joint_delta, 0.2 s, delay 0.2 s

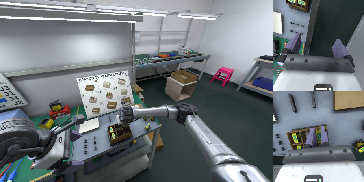R joints 72 50 -77 106 -130 84 74, 590 -282 85, 48 -16 -86, -32 -95 0, 15. L joints 90 24 -72 100 -79 85 -26, 485 -9 253, -4 -41 -91, -97 24 -6, 94. Torso joints 381. Base. Camera 225 -61 610, 61 -57 -55, -69 -73 0

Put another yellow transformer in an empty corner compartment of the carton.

R490500497497490491503498 B500500500
